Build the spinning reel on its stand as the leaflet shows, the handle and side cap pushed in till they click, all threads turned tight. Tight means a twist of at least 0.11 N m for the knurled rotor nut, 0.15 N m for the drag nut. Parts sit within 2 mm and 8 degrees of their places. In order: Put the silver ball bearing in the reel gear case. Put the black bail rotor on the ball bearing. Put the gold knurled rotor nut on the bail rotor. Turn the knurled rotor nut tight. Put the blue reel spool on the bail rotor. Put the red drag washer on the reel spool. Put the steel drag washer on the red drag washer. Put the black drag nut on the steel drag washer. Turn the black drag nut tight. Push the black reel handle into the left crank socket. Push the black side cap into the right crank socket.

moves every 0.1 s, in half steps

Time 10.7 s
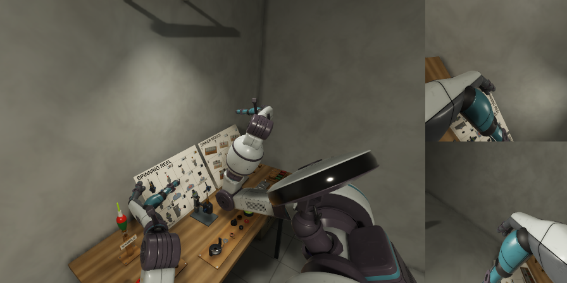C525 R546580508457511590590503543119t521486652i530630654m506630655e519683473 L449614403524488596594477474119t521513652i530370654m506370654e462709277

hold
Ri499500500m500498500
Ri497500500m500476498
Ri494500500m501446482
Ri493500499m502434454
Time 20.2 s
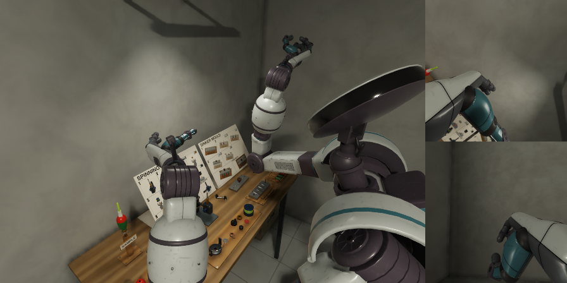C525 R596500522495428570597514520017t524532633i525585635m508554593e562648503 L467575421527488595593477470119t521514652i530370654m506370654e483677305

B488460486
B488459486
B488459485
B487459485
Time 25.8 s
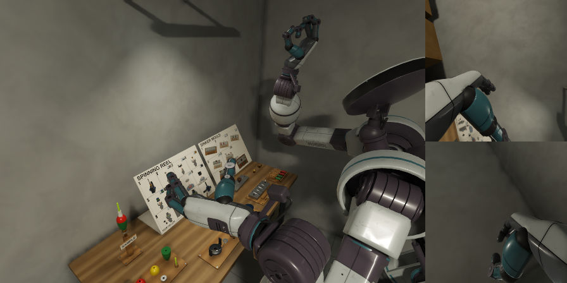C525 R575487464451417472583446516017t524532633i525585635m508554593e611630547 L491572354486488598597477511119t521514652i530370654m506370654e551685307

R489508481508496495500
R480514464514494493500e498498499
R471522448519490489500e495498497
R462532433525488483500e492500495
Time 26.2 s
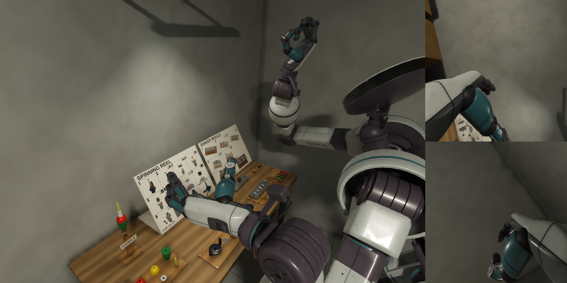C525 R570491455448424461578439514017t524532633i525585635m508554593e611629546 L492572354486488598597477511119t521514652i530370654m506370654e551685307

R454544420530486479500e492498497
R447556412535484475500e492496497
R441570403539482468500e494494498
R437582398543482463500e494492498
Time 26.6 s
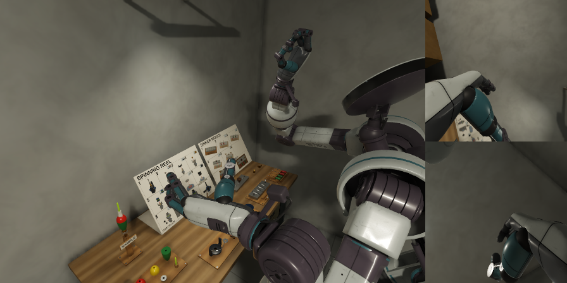C525 R559504436442446439565424505017t524532633i525585635m508554593e608629545 L491572354486488598597477511119t521514652i530370654m506370654e551686307

R434598396544482457500e493490496
R428614397546482451500e492490497
R428630402546484444500e492488497
R428642409546490439500e490486496
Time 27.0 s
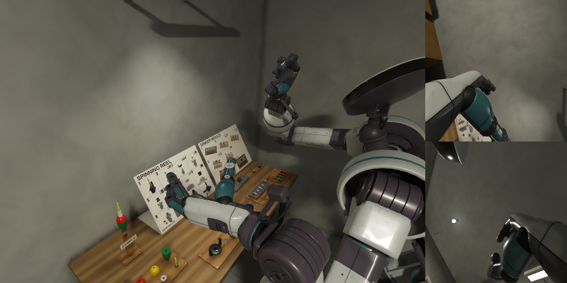C525 R545529414439488422536408486017t524532633i525585635m508554593e606629543 L491572354486488598597477511119t521514652i530370654m506370654e551686307

R433652419545494436500e492484497
R433660434544498435500e492482497
R439668447541502432500e491480499
R442670461540510430500e488482497
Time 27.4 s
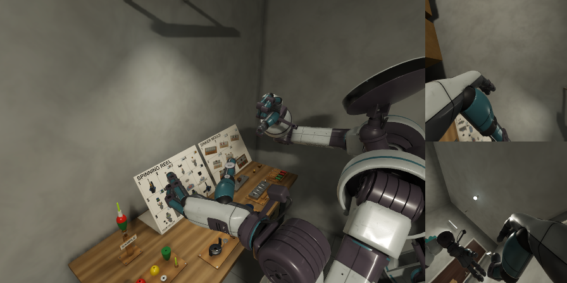C525 R532563401446536424495409460017t524532633i525585635m508554593e603627541 L491572354486488598597477511119t521514652i530370654m506370654e551685307

R446668477538516434500e489486495
R453660491534522436500e488484492
R462654504532526439500e490484496
R467644515529530443500
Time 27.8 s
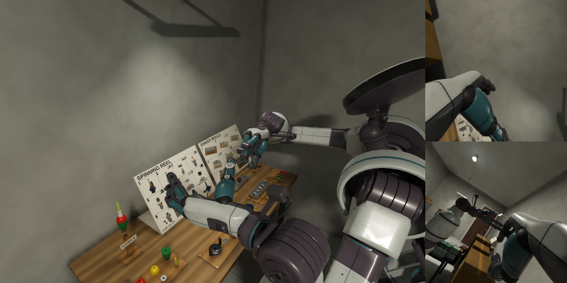C525 R524597400460572443453431446017t524532633i525585635m508554593e601626540 L491572354486488598597477511119t521514652i530370654m506370654e551685307

R471632524528532449500
R476620530526534455500
R481606533523534460500
R487592535520534468500e490484496
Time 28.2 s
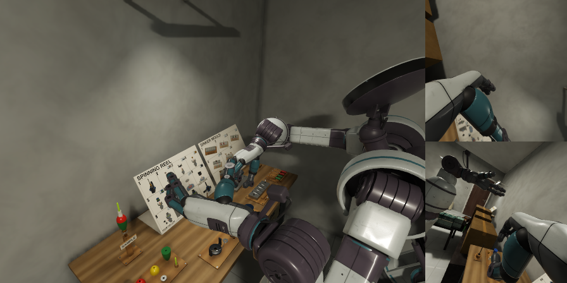C525 R520621406475589463424458451017t524532633i525585635m508554593e599625538 L491572354486488598597477511119t521514652i530370654m506370654e551685307

R490576534517532473500
R491562532516528479500
R494550527514522483500
R496538521510518488500
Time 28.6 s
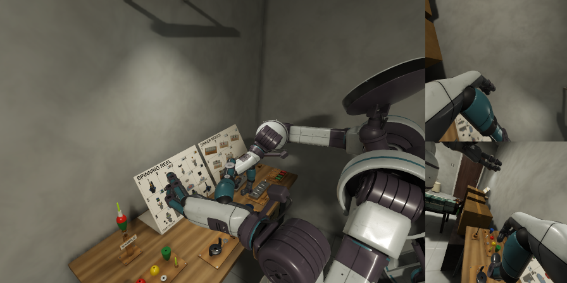C525 R519634413482595475411474462017t524532633i525585635m508554593e598624538 L491572354486488598597477511119t521514652i530370654m506370654e551685307

R498524515507512493500
R499512509505506496500
hold
R500502500
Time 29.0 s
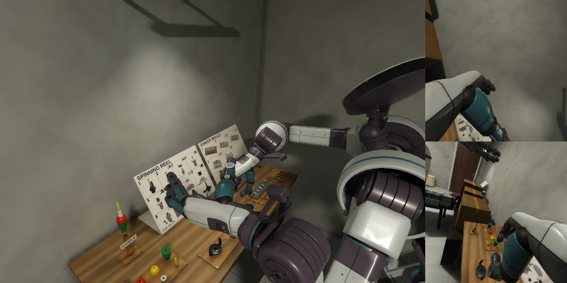C525 R518636414484596479409477466017t524532633i525585635m508554593e597623537 L491572354486488598597477511119t521514652i530370654m506370654e551685307

hold
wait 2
R500506500e498518496 L500506500e506502490
R500518500e495554490 L499518502499500497500e516510475
R500534500498502499500e492588483 L497534501e523524467
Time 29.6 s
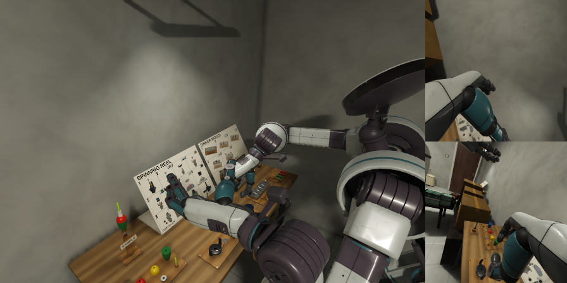C525 R518638415484596479409477466017t524532633i525585635m508554593e597628536 L491573355486488598597477511119t521514652i530370654m506370654e553686305

R498544499e491602480 L497544501e525536468
R498554499e492608479 L498554499e529546473
R498556499e492602479 L500556500e527548479
R500550500e492588483 L500550500e521544482
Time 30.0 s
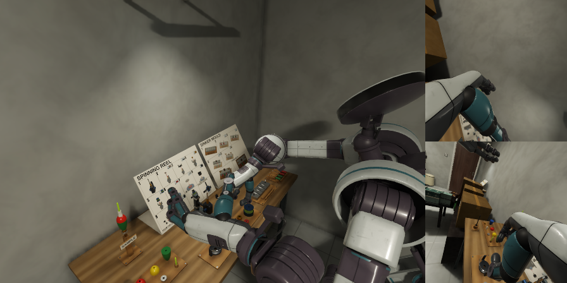C525 R518648414484596478409478466017t524532633i525585635m508554593e596649532 L491584355486488598596476511119t521514652i530370654m506370654e558695299

R500546500e493578486 L500546500e517542485
R501546498e493574486 L502544501e514540485
R501544498e493572486 L502544501e513540487
R500542500e491568487 L500542500e510538488
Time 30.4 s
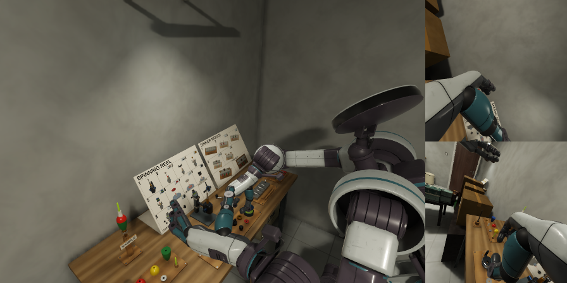C525 R518658414484596478409477466017t524532633i525585635m508554593e594664530 L491593355486488598596476511119t521514652i530370654m506370654e561703296

R500542500e493570486 L498544499e512538489
R500544500e493570486 L500544500e513538487
R500544500e492572483 L500544500e516540486
R500542500e491574480 L501542498e514538485
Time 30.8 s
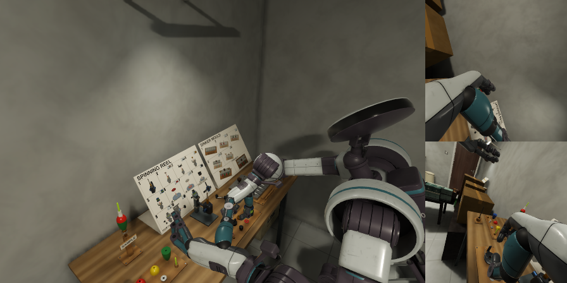C525 R518667415484596478409477466017t524532633i525585635m508554593e593679527 L491602355486488598596476511119t521514652i530370654m506370654e564711294

R498534499502500501500e488570478 L501534498e511532483
R498522499e485558479 L503522499e507520478
R499502502 L497502505e499500502
R498504503500500500500
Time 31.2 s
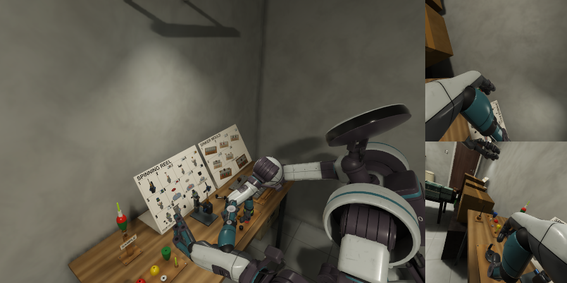C525 R518669415484596478409477466017t524532633i525585635m508554593e592685525 L492603354486488598597477511119t521514652i530370654m506370654e565712291

R496504502
hold
hold
hold
Re500478514
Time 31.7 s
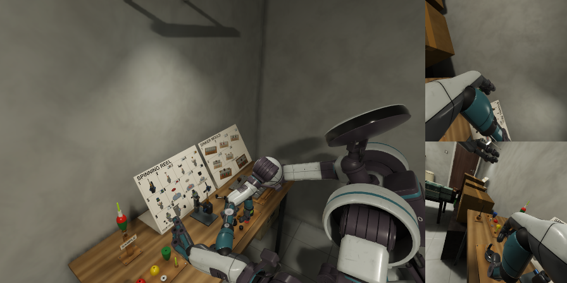C525 R518669415484596478409477466017t524532633i525585635m508554593e593685525 L491605354486488598597476511119t521514652i530370654m506370654e565714292

R500504500e500450533
Re501426546 L500500500
Re503424544
Re503422540
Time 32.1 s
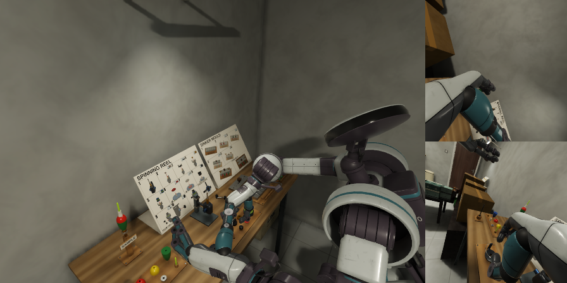C525 R518670415484596479409477466017t524532633i525585635m508554593e592672533 L491605354486488598597476511119t521514652i530370654m506370654e565714292

Re504422538
Re505420534
R501502503e505420529
Re506416528
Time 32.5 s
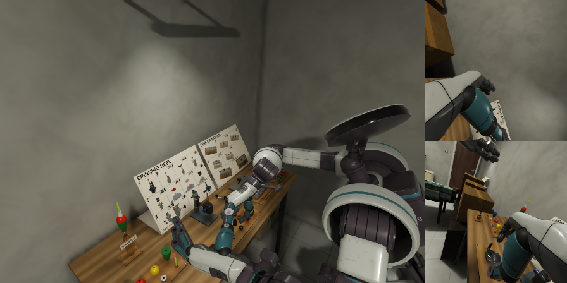C525 R518670415483596479409477467017t524532633i525585635m508554593e593656539 L491605354486488598597476511119t521514652i530370654m506370654e565714292

Re507418523
Re505418518
Re504418512
Re505416510
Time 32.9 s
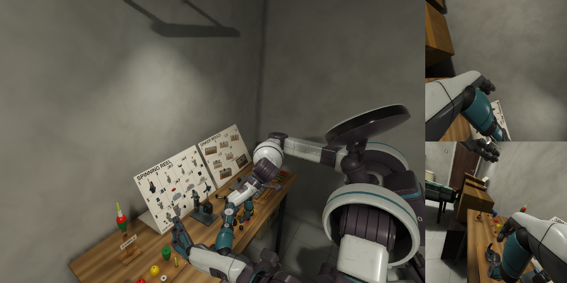C525 R518670415483596479409477466017t524532633i525585635m508554593e594640543 L491605354486488598597476511119t521514652i530370654m506370654e565714292

Re506416509
R501500503e507422504
R501500503499500497500e504448500
Re503478502
